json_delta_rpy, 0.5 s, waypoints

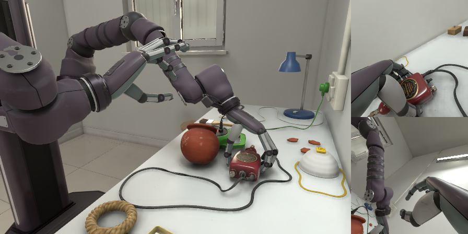R 698 -166 250, 47 77 -42, 5 46 89, 58, tips 19 28 140, 21 70 141, 4 131 139, -14 128 132, -32 121 112. L 839 -17 26, 4 -20 -98, -100 2 -4, 69, tips 15 0 140, 21 -85 140, 4 -84 141, -13 -81 136, -28 -81 121. Camera 933 -600 341, -44 85 -30, 89 45 -3

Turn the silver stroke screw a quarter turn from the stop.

{"right": {"position": {"x": -0.4, "y": 0.2, "z": 0.4}, "thumb": {"thumb_x": 0.0, "thumb_y": -0.8, "thumb_z": 0.2}, "index": {"index_x": 0.5, "index_y": -0.2, "index_z": 0.0}, "middle": {"middle_x": 0.0, "middle_y": -0.7, "middle_z": 0.1}, "ring": {"ring_x": 0.5, "ring_y": -0.6, "ring_z": -0.2}, "little": {"little_x": 0.1, "little_y": -0.5, "little_z": 0.5}}, "left": {"position": {"x": -0.7, "y": 0.5, "z": -1.5}, "rotation": {"roll": 0.2, "pitch": 0.0, "yaw": 0.0}, "grip": 0.87, "thumb": {"thumb_x": 0.2, "thumb_y": 17.7, "thumb_z": -1.0}, "index": {"index_x": -0.1, "index_y": -17.7, "index_z": 0.1}, "middle": {"middle_x": 0.0, "middle_y": -16.4, "middle_z": 0.1}, "ring": {"ring_x": 0.0, "ring_y": -18.2, "ring_z": 0.1}, "little": {"little_x": 0.0, "little_y": -21.1, "little_z": 0.1}}}
